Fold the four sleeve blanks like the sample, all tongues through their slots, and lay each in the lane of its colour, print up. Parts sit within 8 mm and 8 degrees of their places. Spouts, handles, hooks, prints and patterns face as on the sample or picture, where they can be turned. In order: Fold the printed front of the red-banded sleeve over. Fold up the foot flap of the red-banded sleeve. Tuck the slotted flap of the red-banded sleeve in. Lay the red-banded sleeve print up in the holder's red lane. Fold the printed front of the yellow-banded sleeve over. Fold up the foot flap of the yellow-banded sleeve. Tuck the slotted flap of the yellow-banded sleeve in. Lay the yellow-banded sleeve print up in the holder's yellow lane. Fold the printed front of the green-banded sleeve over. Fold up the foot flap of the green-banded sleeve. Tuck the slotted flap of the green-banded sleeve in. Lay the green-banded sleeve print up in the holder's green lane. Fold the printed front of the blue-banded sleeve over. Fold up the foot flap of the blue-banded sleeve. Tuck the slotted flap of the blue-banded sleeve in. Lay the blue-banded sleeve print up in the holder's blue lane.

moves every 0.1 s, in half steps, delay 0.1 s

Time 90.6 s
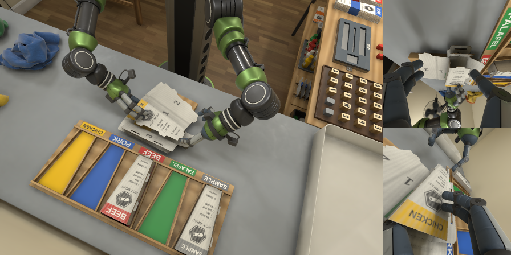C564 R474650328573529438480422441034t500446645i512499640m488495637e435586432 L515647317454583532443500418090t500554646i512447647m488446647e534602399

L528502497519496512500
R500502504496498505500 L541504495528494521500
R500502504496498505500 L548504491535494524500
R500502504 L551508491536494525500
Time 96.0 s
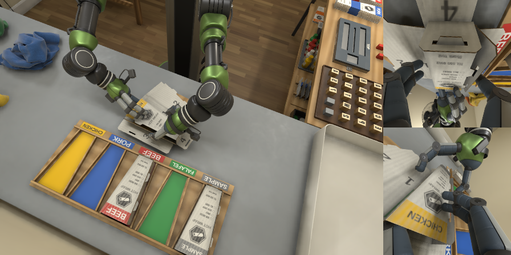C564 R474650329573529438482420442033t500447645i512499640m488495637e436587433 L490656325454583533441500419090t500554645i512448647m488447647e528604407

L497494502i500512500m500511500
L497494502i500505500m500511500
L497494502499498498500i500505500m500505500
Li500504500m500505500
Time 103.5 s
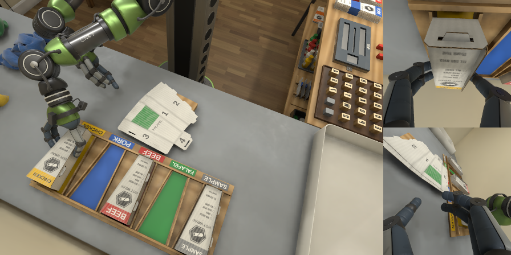C564 R440646355562529427474420447039t500440644i512499640m488495637e431603467 L418654302476583450590500456060t500546645i512469646m488468646e481585389

L503498501
hold
hold
Rt500517501i500542507m500543510 L502514503498500501500
Rt500508501i500544508m500554510 L503528505
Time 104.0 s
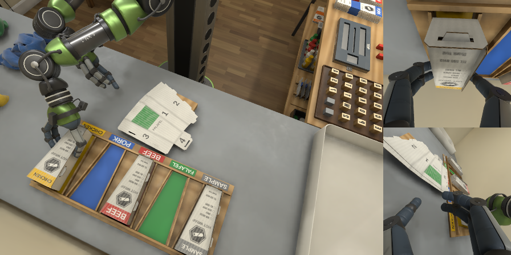C564 R440646355562529427474420447039t500441644i512500640m488495637e431603467 L418654301476583450590500456060t500546645i512469646m488468646e482585389

Rt500503501i500548505m500551508 L501536506
Ri500528499m500531500 L500528504499500503500
Rm500514499 L501516502
R501500502i500507499 Li500516497
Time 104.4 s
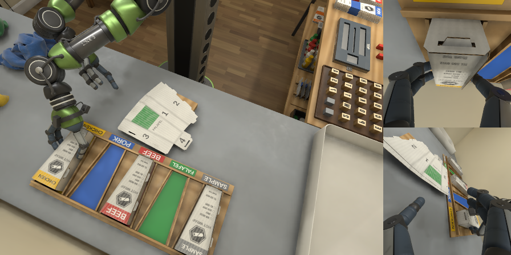C564 R440646355562529427474420447085t500447646i512549647m488549647e431603467 L418659302475583449590500456060t500547645i512469646m488469646e480584388

L504510502
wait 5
R502500499
hold
hold
hold
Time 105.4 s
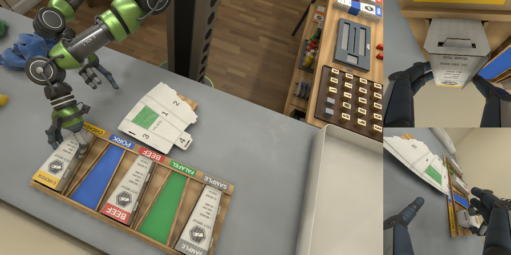C564 R441646355562529427474420447090t500446646i512553647m488553647e431603467 L418659302474582449590501456060t500547645i512469646m488469646e480584388

L502502503494500501500
L502494503489498504500
L502498503489498504500
L502504503
L502508503497500502500
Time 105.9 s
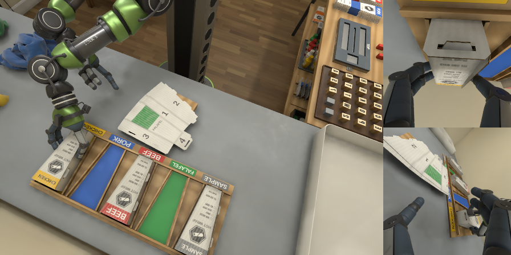C564 R440646355562529427474420447090t500446646i512553647m488553647e431603467 L418658302474580446590500456060t500546645i512469646m488469647e482585390

L504510502
R501498502
hold
hold
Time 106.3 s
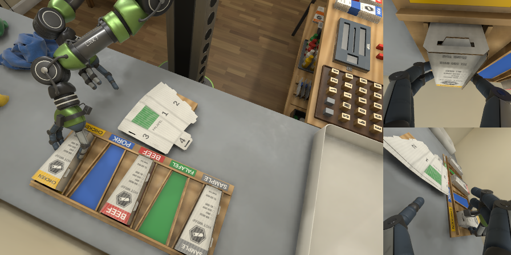C564 R441646355562529427474420447090t500446646i512553647m488553647e431603467 L418660302473579445590500456060t500546645i512469646m488469647e481585390

L503490505503500501500
L505482509504500500500
L505486509504502500500
L507498508
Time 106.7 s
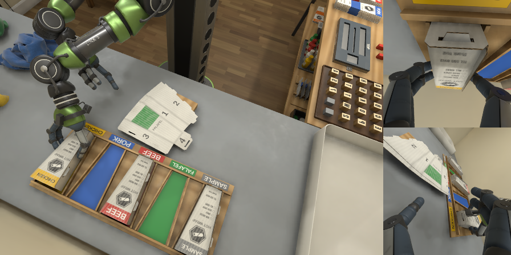C564 R440646355562529427474420447090t500446646i512553647m488553647e431603467 L418659302473580446590501456060t500546645i512469646m488469647e482586390

L505508504
L505510504
L502508503
hold
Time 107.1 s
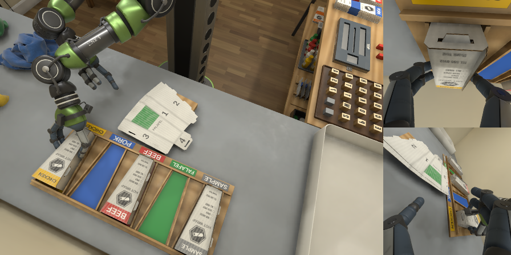C564 R440646355562529427474420447090t500446646i512553647m488553647e431603467 L418660303472580447590501455060t500546645i512469646m488469647e483587391

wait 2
L503498501t500484499i500512498m500512498
Lt500495500i500504500m500504500
L504496500t500501500i500499500m500499500
Lt500502500i500498500m500498500
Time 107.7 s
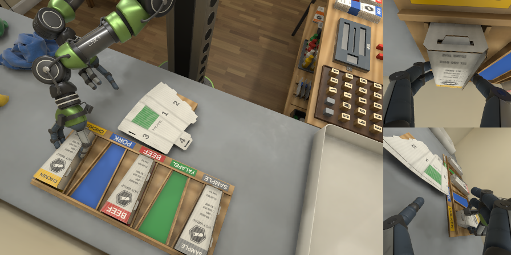C564 R440646355562529427474420447090t500446646i512553647m488553647e431603467 L418660303472580447590501455062t500547645i512468647m488468647e483587390

L504494500t500503500i500497500m500497500
L503490501t500504500i500496500m500496500
L504472502t500512500i500482500m500482500
L504452502501498502500t500510500i500481500m500482499
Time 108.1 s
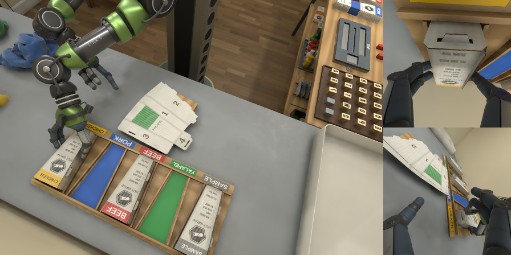C564 R440646355562529427474420447090t500446646i512553647m488553647e431603467 L419659303472580447590501456069t500551645i512465647m488464647e483587391

L510426501499492505500t500505500m500485499
L521416500496482514500t500498500
L538432498490464527500t500495501m500497500
L554460496487448538500t500496500
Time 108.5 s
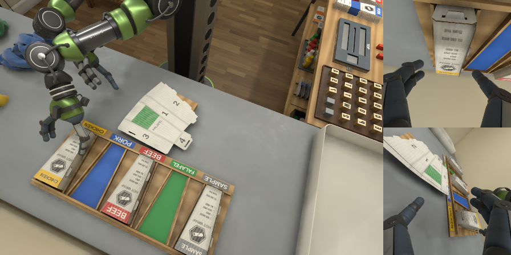C564 R440646355562529427474420447090t500446646i512553647m488553647e431603467 L421647302472578444592505461092t500557645i512448647m488448646e487590393

L565482497483436547500t500498500
L570490496483434550500
L572494497483432550500
L573494499483432550500
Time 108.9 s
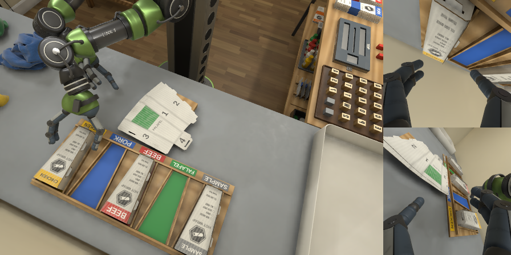C564 R440646355562529427474420447090t500446646i512553647m488553647e431603467 L431644301476565428596529494090t500554645i512447647m488447647e494595397

L571494502483432550500
L570494505484432549500
L569494506484430549500
L568494509487430549500
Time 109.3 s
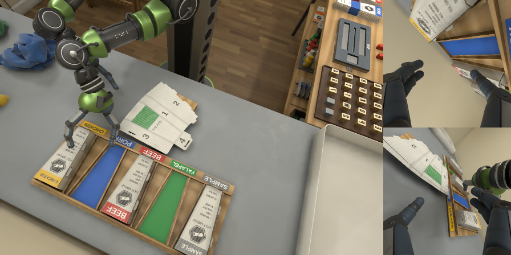C564 R441646355562529427474420447090t500446646i512553647m488553647e431603467 L444642301491552415579556526090t500554645i512447647m488447647e499598401

L566496510487430549500
L564498514487430549500
L560500516488428547500
L555502519490428546500
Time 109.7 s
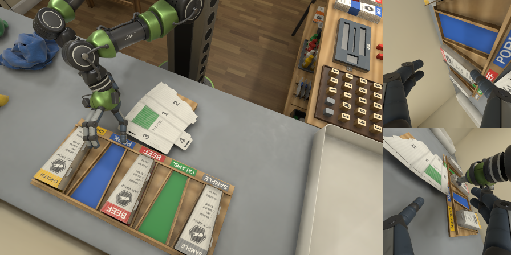C564 R441646355562529427474420447090t500446646i512553647m488553647e431603467 L455642303513546412543577547090t500554645i512447647m488447647e503600402

L552502521491428545500
L548504523494428545500
L547506526494426545500
L545506525497426546500
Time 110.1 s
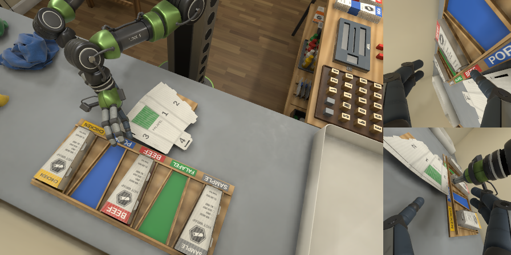C564 R440646355562529427474420447090t500446646i512553647m488553647e431603467 L464643306537548421499585552090t500554645i512447647m488447647e505600403

L542506529499426545500
L540504528500426544500
L538506529503426545500
L536506530505426544500
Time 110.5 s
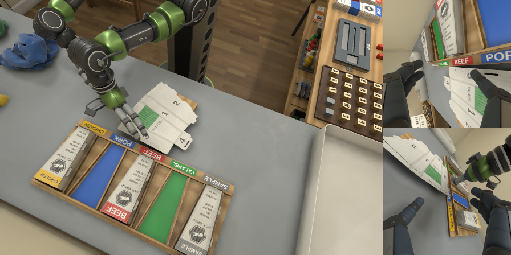C564 R441646355562529427474420447090t500446646i512553647m488553647e431603467 L472644311554560441456580541090t500554645i512447647m488447647e507601402

L534506531507428544500
L533504532507428544500
L531504533510428545500
R504498500 L531504533512428544500
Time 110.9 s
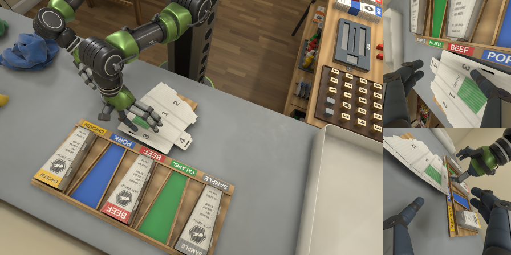C564 R441646355562529427474420447090t500446646i512553647m488553647e431603467 L478646317555577468424562517090t500554645i512447647m488447647e510601402

R517494490502496499500 L531504533512428544500
R536490474501492497500 L531504533515428545500
R562484452501486497500 L530504536515428545500
R583482435501482497500 L529504534516428546500
